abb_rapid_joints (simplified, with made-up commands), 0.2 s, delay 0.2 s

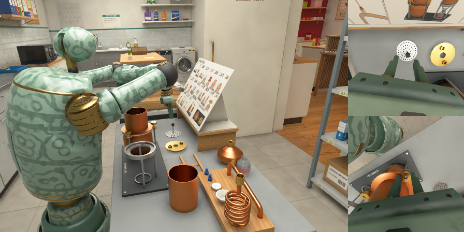R joints 119 -1 -94 109 133 -96 -6, 337 73 173, -1 0 -100, 59 81 0, 27. L joints 110 23 -102 80 120 -87 48, 608 97 120, 12 -8 -99, -57 -82 0, 40. Torso joints 222. Base. Camera -23 -925 582, 50 79 -36, 84 -54 -3
T_ROB_R: MoveAbsJ [119.2,-1.4,-94.4,109.2,133.1,-96.3,-6.2], v10, fine, tool0;
T_ROB_R: g_MoveTo 26.7;
T_ROB_L: MoveAbsJ [109.7,22.8,-102.3,80.4,119.6,-87.4,47.9], v10, fine, tool0;
T_ROB_L: g_MoveTo 40.1;
Set_torso [222.4];
Set_base [0.0,0.0,0.0];

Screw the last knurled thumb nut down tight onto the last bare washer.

T_ROB_R: MoveAbsJ [129.8,-3.1,-102.7,109.0,135.4,-81.9,35.0], v300, fine, tool0;
T_ROB_R: g_MoveTo 12.4;
T_ROB_L: MoveAbsJ [109.6,22.8,-102.3,80.2,119.7,-87.4,47.7], v10, fine, tool0;
